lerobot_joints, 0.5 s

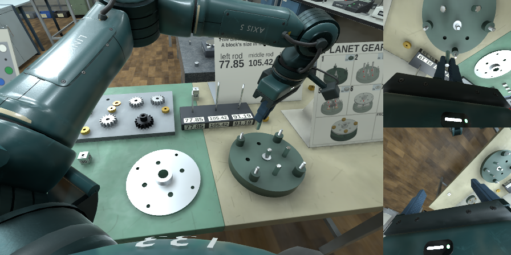R joints -16 134 39 99 -45 96 -147, 382 -292 334, 0 0 -100, 0 100 0, 110. L joints 109 15 -107 81 -77 89 -48, 508 71 140, 5 17 -98, -93 35 1, 11. Torso joints 369. Base. Head 30 43. Camera 101 42 442, 63 37 -69, 51 -86 0
{"right_j1.pos": -15.8, "right_j2.pos": 134.3, "right_j3.pos": 38.7, "right_j4.pos": 99.4, "right_j5.pos": -45.5, "right_j6.pos": 96.1, "right_j7.pos": -146.6, "right_grip.pos": 100, "left_j1.pos": 109.2, "left_j2.pos": 14.8, "left_j3.pos": -106.7, "left_j4.pos": 80.8, "left_j5.pos": -76.8, "left_j6.pos": 89.2, "left_j7.pos": -48.5, "left_grip.pos": 10, "t1.pos": 369.0, "forward.pos": 0.0, "left.pos": 0.0, "turn_left.pos": 0.0, "pan.pos": 30.5, "tilt.pos": 43.3}

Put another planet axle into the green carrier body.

{"right_j1.pos": -15.7, "right_j2.pos": 134.1, "right_j3.pos": 38.7, "right_j4.pos": 99.4, "right_j5.pos": -45.5, "right_j6.pos": 96.1, "right_j7.pos": -146.6, "right_grip.pos": 100, "left_j1.pos": 104.9, "left_j2.pos": 10.8, "left_j3.pos": -110.2, "left_j4.pos": 77.6, "left_j5.pos": -78.9, "left_j6.pos": 83.7, "left_j7.pos": -47.5, "left_grip.pos": 0, "t1.pos": 369.0, "forward.pos": -0.1, "left.pos": 0.1, "turn_left.pos": 0.0, "pan.pos": 30.4, "tilt.pos": 43.3}
